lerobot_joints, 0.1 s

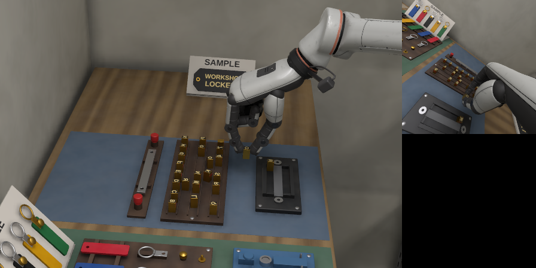R joints 33 -6 112 24 61 -87, 544 -162 78, 6 2 -100, 95 30 7, 0, tips 21 52 176, 23 82 178, 9 62 91, -14 58 81, -31 58 73. Torso joints 285. Base. Camera 170 947 799, 34 -79 -51, -91 -41 3
{"j1.pos": 33.3, "j2.pos": -5.5, "j3.pos": 112.1, "j4.pos": 23.7, "j5.pos": 61.0, "j6.pos": -86.5, "grip.pos": 0, "thumb_x.pos": 21.0, "thumb_y.pos": 52.3, "thumb_z.pos": 176.2, "index_x.pos": 22.9, "index_y.pos": 82.4, "index_z.pos": 177.6, "middle_x.pos": 9.4, "middle_y.pos": 62.3, "middle_z.pos": 91.2, "ring_x.pos": -14.3, "ring_y.pos": 58.2, "ring_z.pos": 81.1, "little_x.pos": -30.6, "little_y.pos": 58.4, "little_z.pos": 73.2, "t1.pos": 284.8, "forward.pos": 0.0, "left.pos": 0.0, "turn_left.pos": 0.0}

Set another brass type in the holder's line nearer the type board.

{"j1.pos": 37.7, "j2.pos": -8.1, "j3.pos": 115.3, "j4.pos": 22.6, "j5.pos": 64.6, "j6.pos": -91.8, "grip.pos": 0, "thumb_x.pos": 22.2, "thumb_y.pos": 62.7, "thumb_z.pos": 173.3, "index_x.pos": 24.3, "index_y.pos": 72.3, "index_z.pos": 174.5, "middle_x.pos": 9.3, "middle_y.pos": 62.7, "middle_z.pos": 90.2, "ring_x.pos": -14.4, "ring_y.pos": 59.2, "ring_z.pos": 80.4, "little_x.pos": -30.2, "little_y.pos": 58.7, "little_z.pos": 72.4, "t1.pos": 284.8, "forward.pos": 0.0, "left.pos": 0.0, "turn_left.pos": 0.0}
